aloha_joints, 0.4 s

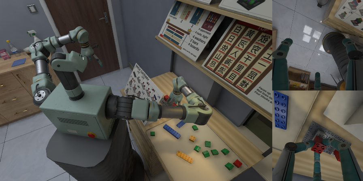R joints 33 77 -44 107 -133 96 139, 392 -466 61, 5 3 -100, 79 61 6, 30, tips 0 -19 144, 22 11 146, -22 11 146. L joints 112 37 -93 99 -112 120 -68, 483 181 336, 0 0 -100, 0 -100 0, 142, tips 0 82 147, 71 -41 147, -71 -41 147. Torso joints 369. Base. Camera -359 -390 944, 69 20 -70, 20 -98 -8
[1.959, 0.645, -1.624, 1.726, -1.955, 2.101, -1.194, 1.00, 0.000, 0.082, 0.147, 0.071, -0.041, 0.147, -0.071, -0.041, 0.147, 0.584, 1.336, -0.774, 1.863, -2.315, 1.678, 2.427, 0.21, 0.000, -0.019, 0.144, 0.022, 0.011, 0.146, -0.022, 0.011, 0.146, 0.369, 0.000, 0.000, 0.000]

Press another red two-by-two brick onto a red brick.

[1.960, 0.647, -1.623, 1.728, -1.954, 2.101, -1.193, 1.00, 0.000, 0.082, 0.147, 0.071, -0.041, 0.147, -0.071, -0.041, 0.147, 0.591, 1.408, -0.761, 1.940, -2.261, 1.692, 2.361, 0.38, 0.000, -0.036, 0.146, 0.033, 0.019, 0.146, -0.034, 0.018, 0.146, 0.369, 0.000, 0.000, 0.000]
